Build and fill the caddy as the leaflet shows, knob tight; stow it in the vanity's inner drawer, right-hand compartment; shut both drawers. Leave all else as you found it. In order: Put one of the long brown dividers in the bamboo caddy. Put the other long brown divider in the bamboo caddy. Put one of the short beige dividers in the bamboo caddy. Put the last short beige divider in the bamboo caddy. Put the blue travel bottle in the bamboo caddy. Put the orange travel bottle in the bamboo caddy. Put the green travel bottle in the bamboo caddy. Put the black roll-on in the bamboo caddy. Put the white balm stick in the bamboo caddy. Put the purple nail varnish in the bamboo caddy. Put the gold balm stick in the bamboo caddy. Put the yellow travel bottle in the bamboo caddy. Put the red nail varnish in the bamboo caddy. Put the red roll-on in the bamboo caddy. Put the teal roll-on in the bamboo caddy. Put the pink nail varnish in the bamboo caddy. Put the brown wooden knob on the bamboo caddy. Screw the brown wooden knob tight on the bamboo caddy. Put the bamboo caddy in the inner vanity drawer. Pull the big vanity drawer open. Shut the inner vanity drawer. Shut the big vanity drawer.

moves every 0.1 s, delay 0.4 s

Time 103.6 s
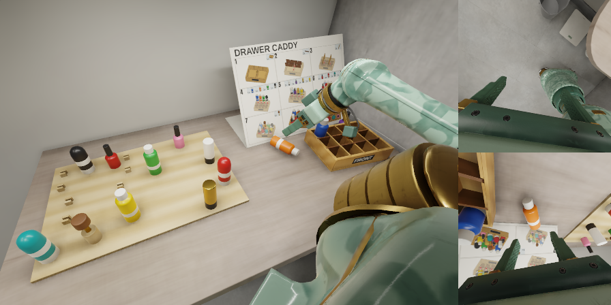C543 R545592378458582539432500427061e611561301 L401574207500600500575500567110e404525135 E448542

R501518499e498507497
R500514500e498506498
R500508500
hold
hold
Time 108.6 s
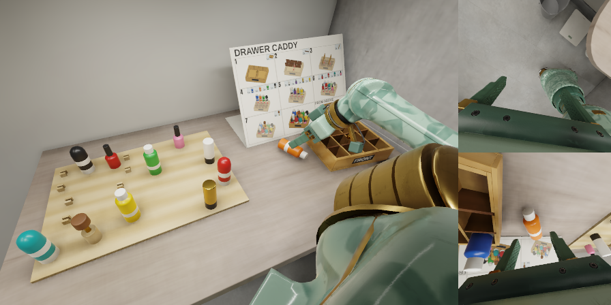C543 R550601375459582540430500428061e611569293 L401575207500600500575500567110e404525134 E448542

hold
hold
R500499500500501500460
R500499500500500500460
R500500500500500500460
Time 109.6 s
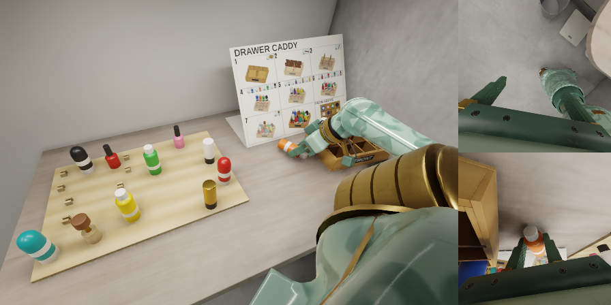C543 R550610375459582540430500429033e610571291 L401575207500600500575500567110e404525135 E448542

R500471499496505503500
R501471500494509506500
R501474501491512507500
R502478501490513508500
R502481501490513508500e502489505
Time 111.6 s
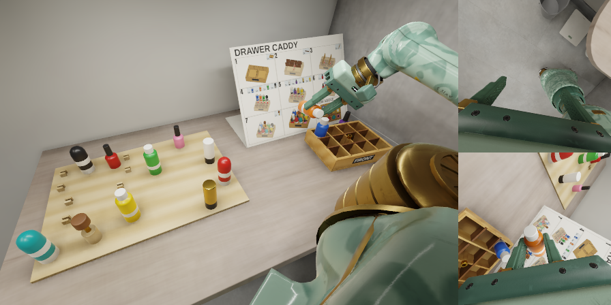C543 R555575376446579527419442509033e615549298 L401574207500600500575500567110e404525134 E448542

R507497504490513508500
R508497504490513508500
R508497504490513508500
R508497504490513508500
R508497504490513508500
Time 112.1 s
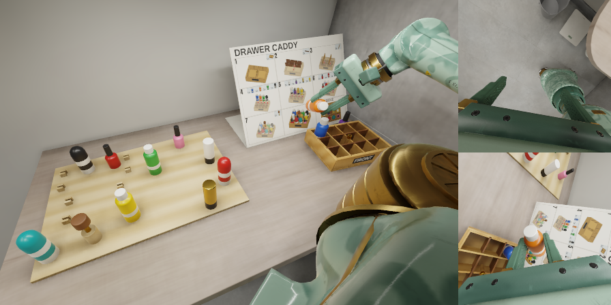C543 R559573378440576526435435540033e615545297 L401574207500600500575500567110e404525134 E448542

R508497503490513508500
R508497504490513508500
R508497504490513508500e500499500
R508497504490513508500
R508497504490513508500
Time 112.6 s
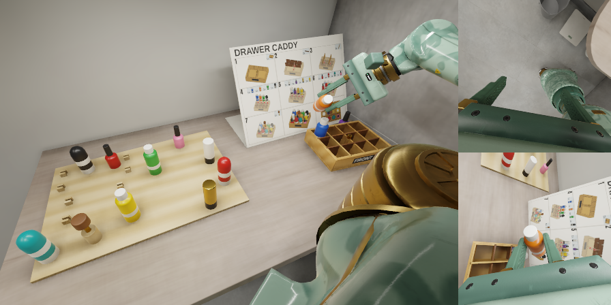C543 R563571381436571527459437566033e616542296 L401574207500600500575500567110e404525134 E448542

R509497504490513508500
R509497504490513509500e501504498
R509498505490513508500e500509500
R509499505489513508500e499511501
R509499505490513508500e500507499
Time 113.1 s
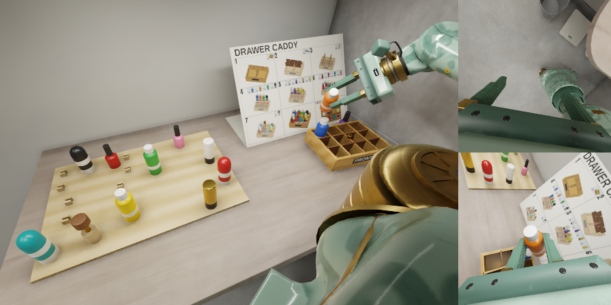C543 R568570383432567530487448584033e616540295 L401574207500600500575500567110e404525134 E448542

R509499505490513508500e500506500
R511501505490514508500e500508500
R511502505490513508500e499511501
R511502506490513508500e499510500
R511503506490513508500e499507501
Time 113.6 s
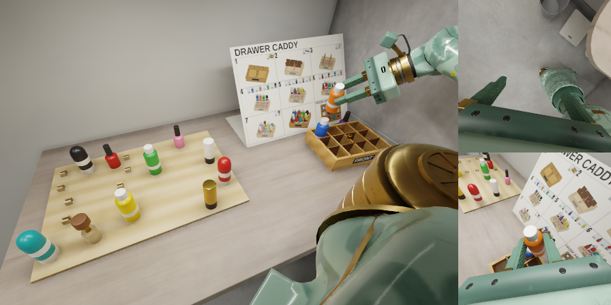C543 R573570386430562535516466593033e616544295 L401574207500600500575500567110e404525134 E448542

R512504505490513508500
R511504505491512507500e500503500
R509504505492510506500e499507501
R505502502496505503500e499507500
R502500500499502501500e500502500
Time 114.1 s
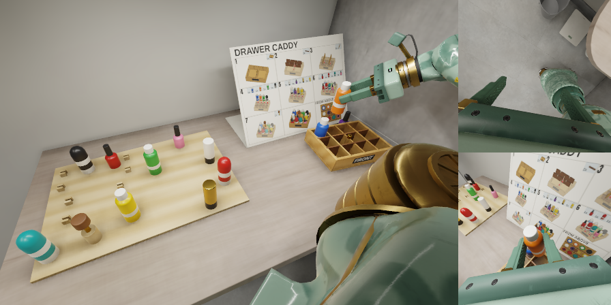C543 R579571389430558541542488590033e616548295 L401574207500600500575500567110e404524134 E448542

R500499500
hold
R500501500
R500509499
R500519499
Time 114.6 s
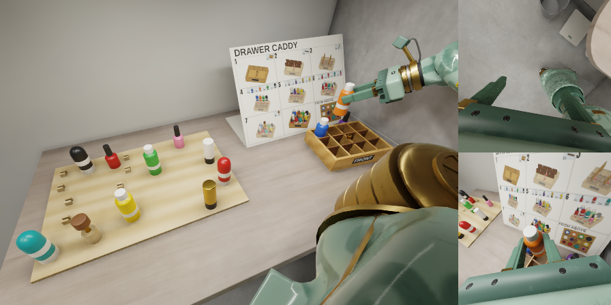C543 R582573390431557544553500585033e615550295 L401575207500600500575500567110e404525134 E448542

R501527500
R501531500
R501530499
R501527499
R500525499
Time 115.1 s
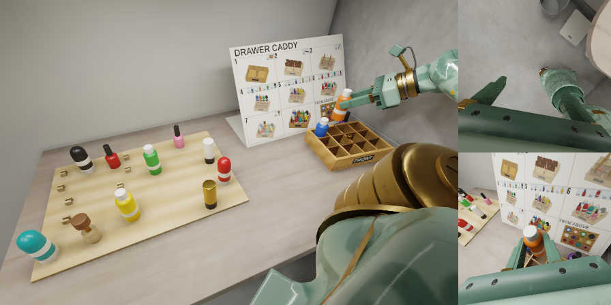C543 R582578390431557544553500585033e615552295 L401574207500600500575500567110e404525135 E448542

R500524499
R501519500
R501512500
R500505500
hold
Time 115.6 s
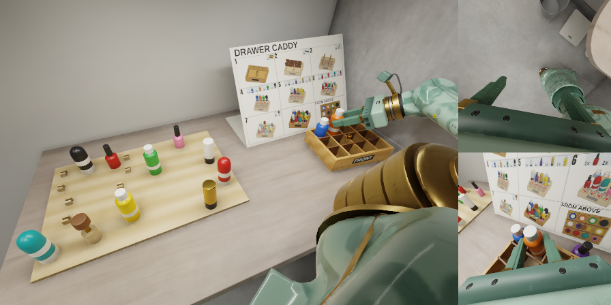C543 R582594390430557544553500585033e614560294 L401574207500600500575500567110e404525134 E448542

hold
R500501499499500500510
R500501499499500500508
R500498500
R500489500
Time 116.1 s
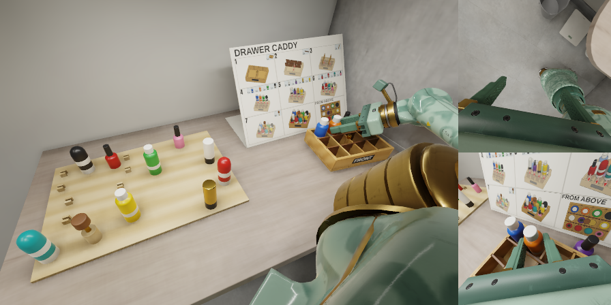C543 R582599390431557544553499585033e613562295 L401574207500600500575500567110e404525135 E448542

R500479500
R500466500
R496458499500500499519
R480467494498500497500
R463481490496499494500
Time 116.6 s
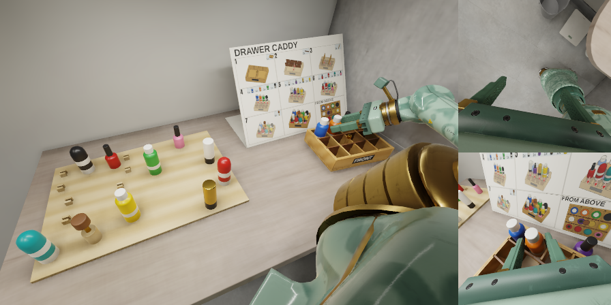C543 R582596390431558543553500585041e613561294 L401574207500600500575500567110e404525134 E448542

R454492488495499492500e502483501
R451499487495500492500e501481504
R450502487495500491500e499477511
R450502486495499491500e496476518
R449502486495499491500e493477523
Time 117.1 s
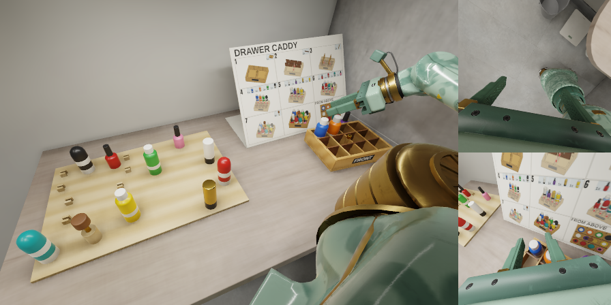C543 R571580388435564541553500585041e616550294 L401574207500600500575500567110e404525135 E448542

R450501486495500492500e489477527
R450501486494500492500e485481533
R450502487494500491500e481487538
R451501487495500491500e477494541
R451501487495500491500
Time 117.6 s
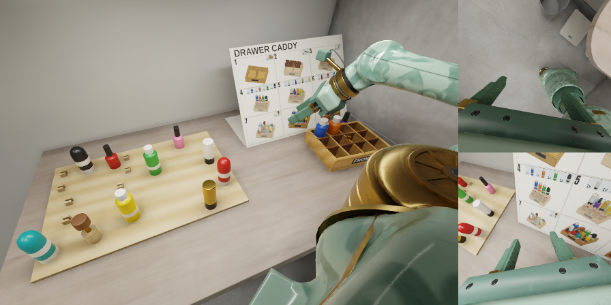C543 R543582380446577534552499585060e614539301 L401575207500600500575500567110e403525135 E448542

R451500487495500492500
R450501486495500492500
R450501487495500491500
R450500487494499491500
R450500487494500492500
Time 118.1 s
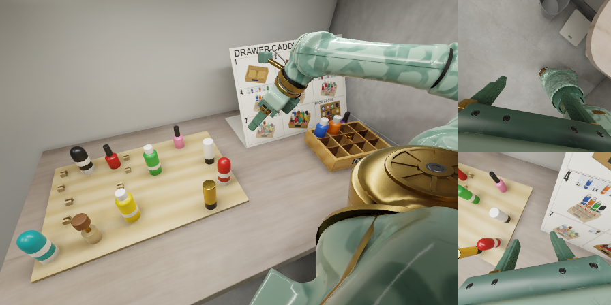C543 R516582373461588525552499585060e603533322 L401575207500600500575500567110e403525135 E448542

R450500487495500492500
R450500486496499491500
R450500486495499491500e433505518
R450500486495500491500
R450499486495500492500
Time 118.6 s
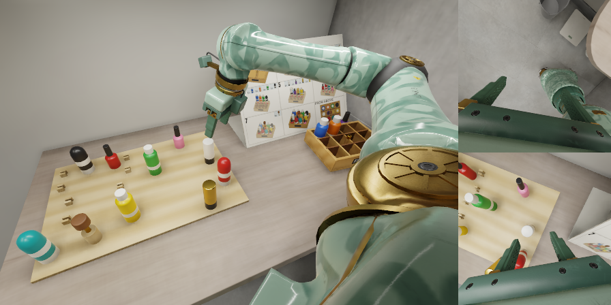C543 R488583366475596514552500586060e576542345 L401575207500600500575500567110e403525135 E448542

R453499486496500492500
R457500488496500493500
R466500490497500495500
R477500493498500497500
R489499497499499498500
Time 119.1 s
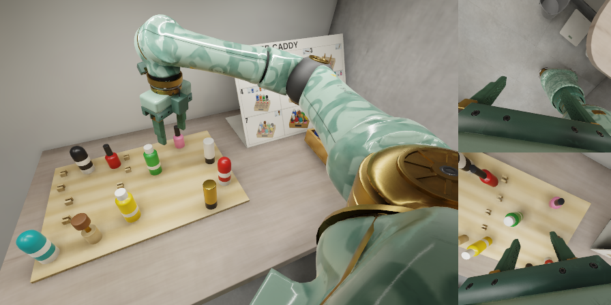C543 R461583358492600504551500586060e540545353 L401574207500600500575500567110e404524134 E448542

hold
R501500500500500501500
hold
hold
R501509499
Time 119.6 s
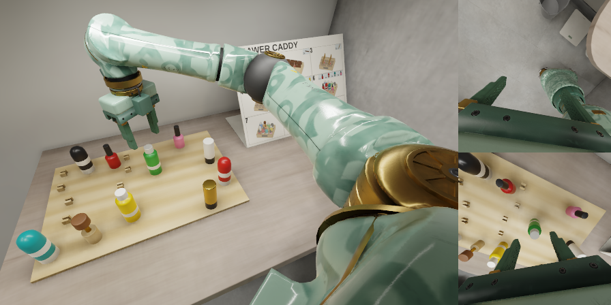C543 R448583354501600500550500586060e518542350 L401574207500600500575500567110e404525135 E448542

R501520499
R501527500
R501529500
R501526499
R501519499
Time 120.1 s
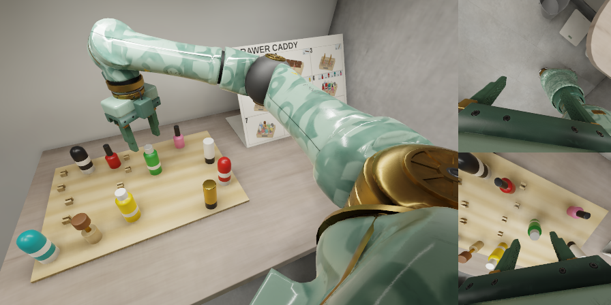C543 R448586354500600500551500586060e519543350 L401574207500600500575500567110e404525135 E448542

R500510500
hold
hold
R501499499500500500460
R501499500500500500460
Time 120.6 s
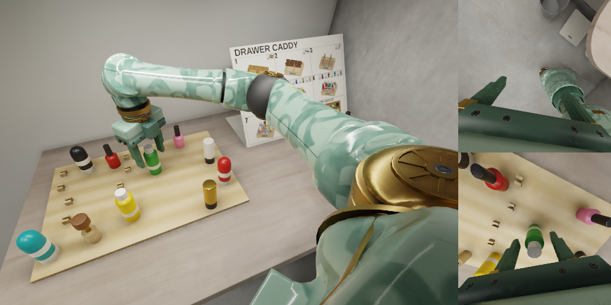C543 R448599354500600500551500586060e520551350 L401574207500600500575500567110e404525134 E448542

R501499500500500500460
R500500500500500500490
R500498499500500500490
R500490500500500500490
R501478500
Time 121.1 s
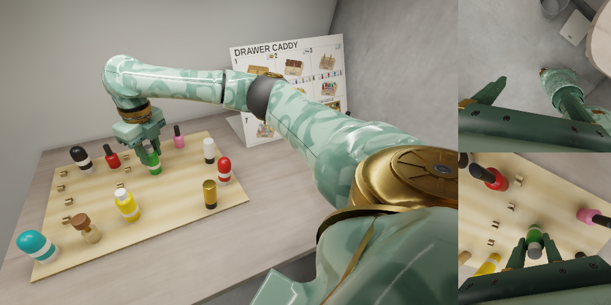C543 R448599354500600500551500586033e520551350 L401574207500600500575500567110e404525134 E448542

R501464500
R502455500
R511453503
R524459506
R539474510
R549489512e544499506
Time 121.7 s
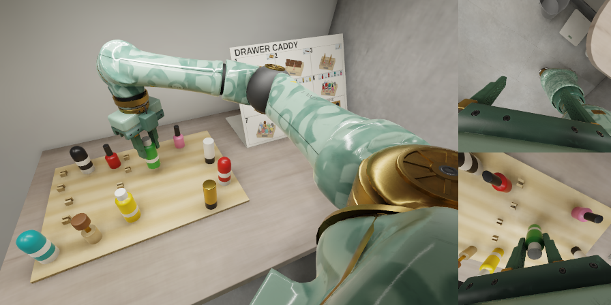C543 R448590354500600500551500586033e520546350 L401574207500600500575500567110e404525134 E448542

R553498513
R554500514
R554500513
R554500513
R554500513
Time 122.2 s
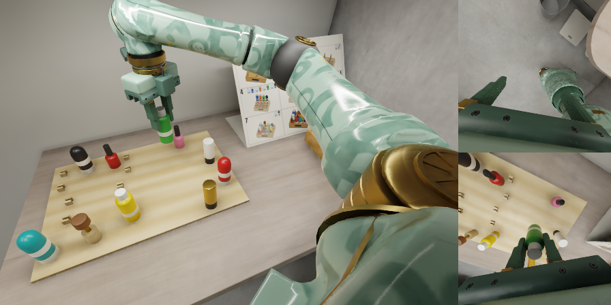C543 R463573358499600500551500586033e533537353 L401574207500600500575500567110e404525134 E448542

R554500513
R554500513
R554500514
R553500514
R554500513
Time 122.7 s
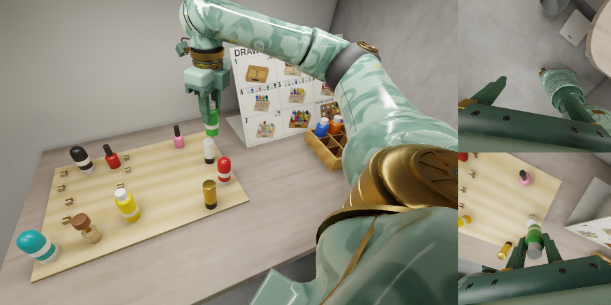C543 R492573365499600500551500586033e560538351 L401575207500600500575500567110e404525134 E448542

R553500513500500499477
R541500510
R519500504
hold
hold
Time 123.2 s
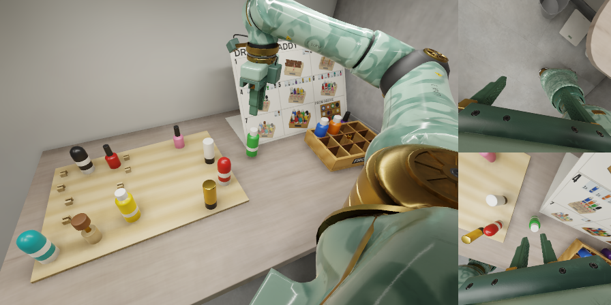C543 R520573373499600500551500586023e582538341 L401575207500600500575500567110e404525134 E448542

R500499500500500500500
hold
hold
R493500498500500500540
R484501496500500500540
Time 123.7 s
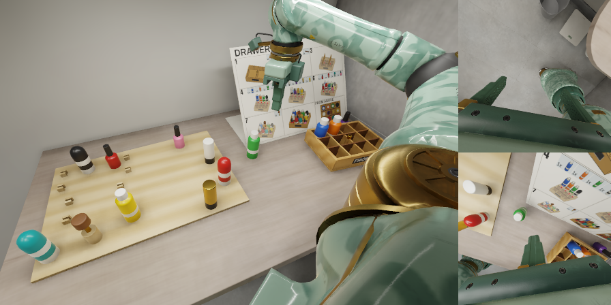C543 R531574376500600500550500586000e589538336 L401575207500600500575500567110e404525134 E448542

R475503494500500500540
R470507493500500500521
R476516494
R486524497
R495523499
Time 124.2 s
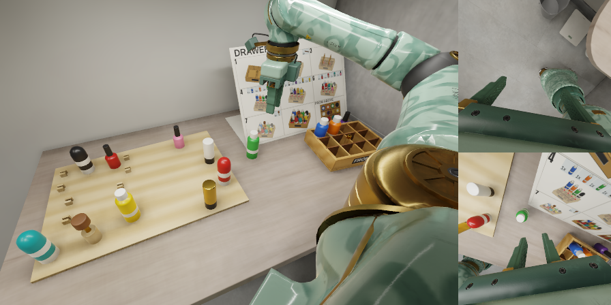C543 R528574375500600500550500586040e587538338 L401575207500600500575500567110e404525135 E448542

R499518499
R500509499
hold
hold
R501509500
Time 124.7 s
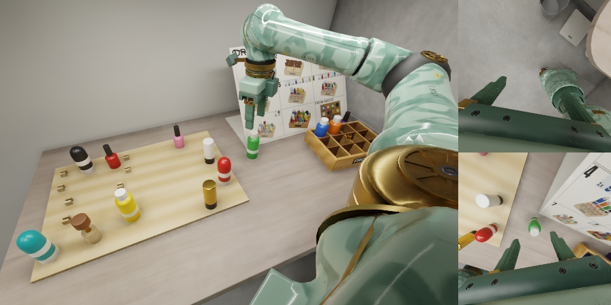C543 R517583373500600500550500586061e581539342 L401575207500600500575500567110e404525134 E448542

R501519500
R501527500
R501529500
R501526500
R500519499
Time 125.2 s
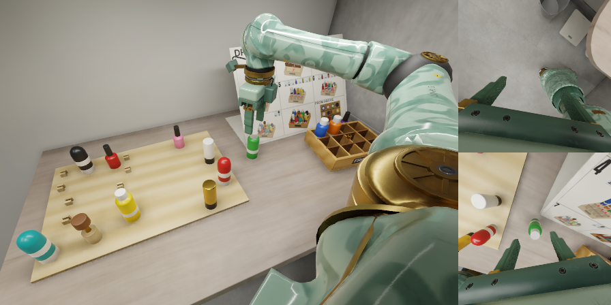C543 R517587373500600500550500586061e582540341 L401575207500600500575500567110e404525135 E448542

R500509499
hold
hold
R500499500500500500460
R500500500500500500460
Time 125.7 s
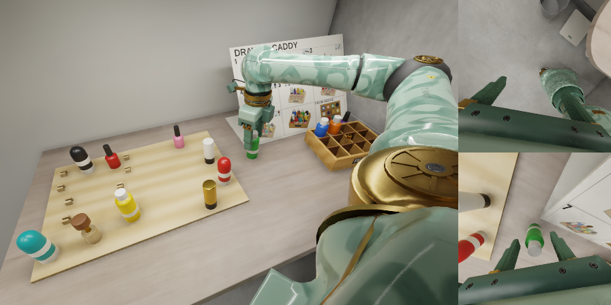C543 R517600373500600500550500586061e582541341 L401575207500600500575500567110e404525134 E448542

R500500500500500500460
R500500500500500500490
R500498500500500500490
R500490500500500500490
R501478500
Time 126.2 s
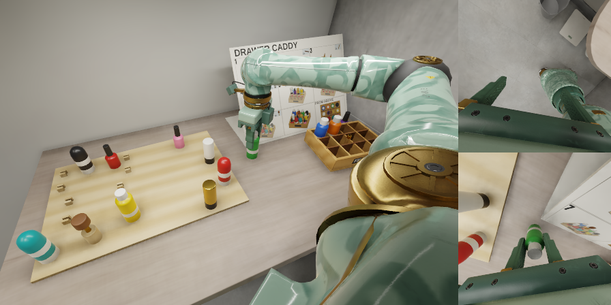C543 R517601373500600500550500586033e582541341 L401575207500600500575500567110e404525134 E448542

R501464499
R502454499
R508451502
R518455505
R534471509
R546487512
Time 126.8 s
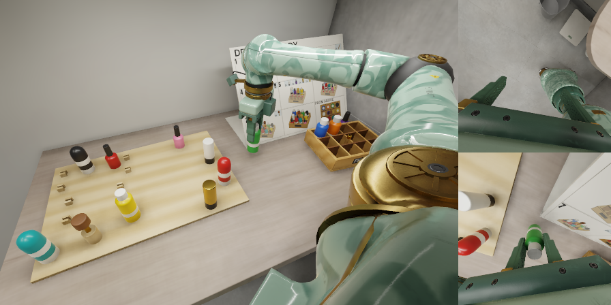C543 R518592373500600500550500586033e583540341 L401575207500600500575500567110e404525134 E448542

R553496513e526498480
R554499513e524500479
R553499513e521501480
R552499512e517502483
R553500513
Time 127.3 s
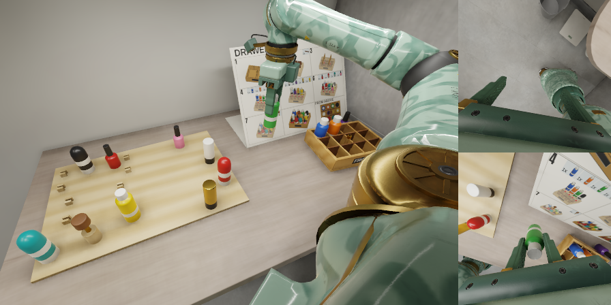C543 R531574376500600500550500586033e589537337 L401575207500600500575500567110e404525134 E448542

R553500513
R553499513
R552499513
R550499512e503506496
R547499512e500508499
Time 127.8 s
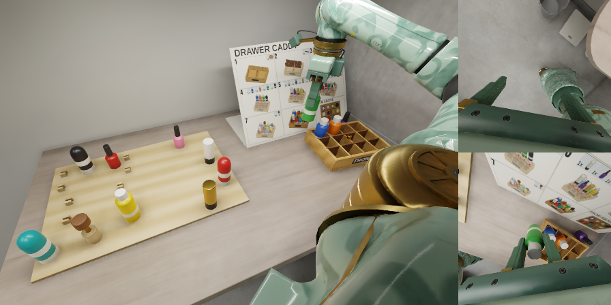C543 R560574384500600500550501586033e599538326 L401575207500600500575500567110e404525135 E448542

R536499510
R524500506
R512499503
hold
R500499500
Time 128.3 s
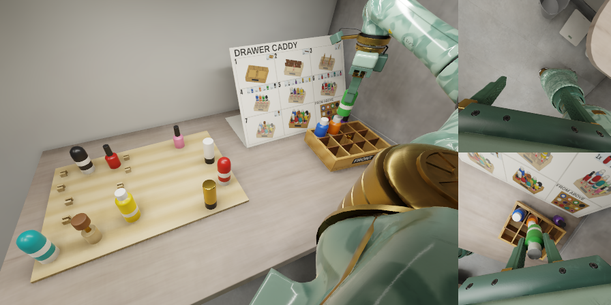C543 R588574391499600500550501586033e602540323 L401575207500600500575500567110e404525134 E448542

hold
R500501500
R499507501
R499515501
R499523501
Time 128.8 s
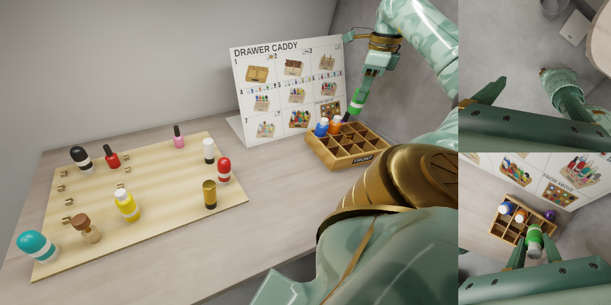C543 R594574392500600500550500586033e601540324 L401575207500600500575500567110e404525134 E448542

R499528500
R500530499
R500529500e502511497
R500527500
R500524500
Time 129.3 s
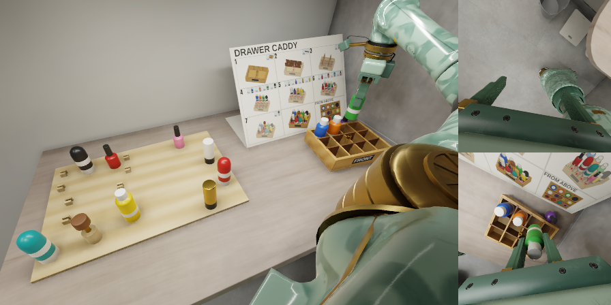C543 R594580393501600500550500586033e602542323 L401575207500600500575500567110e404525134 E448542

R500518499
R500512499
R500506499
hold
hold
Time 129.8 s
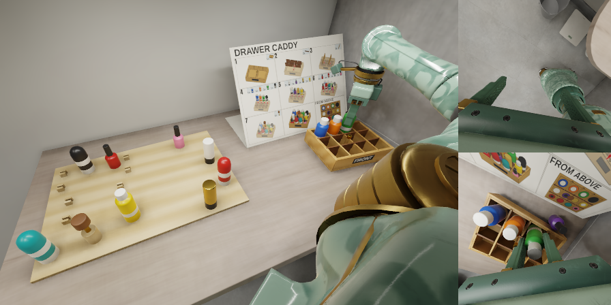C543 R594596393501600500550500586033e603546321 L401574207500600500575500567110e404525134 E448542

R501501500500500501510
hold
hold
hold
R500493500
